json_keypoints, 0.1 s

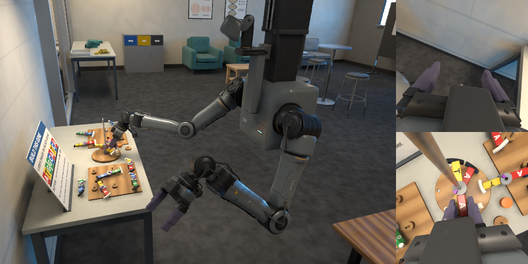R 658 -601 72, 49 -16 -86, -30 -95 0, 27. L 573 313 250, 73 18 -65, 24 -97 0, 94. Base. Camera 715 1028 854, -31 -86 -40, -94 33 4
{"right": {"points": [599.4, -582.5, 174.8, 664.8, -579.2, 71.5, 650.6, -623.7, 71.7]}, "left": {"points": [484.8, 291.4, 328.8, 586.6, 258.1, 250.3, 559.0, 368.7, 250.4]}, "base": [0.0, 0.0, 0.000]}

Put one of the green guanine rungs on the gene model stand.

{"right": {"points": [599.2, -582.1, 177.0, 664.5, -578.9, 73.7, 650.3, -623.4, 73.9]}, "left": {"points": [484.8, 291.4, 329.0, 586.6, 258.1, 250.4, 559.1, 368.7, 250.6]}, "base": [0.0, -0.1, 0.000]}
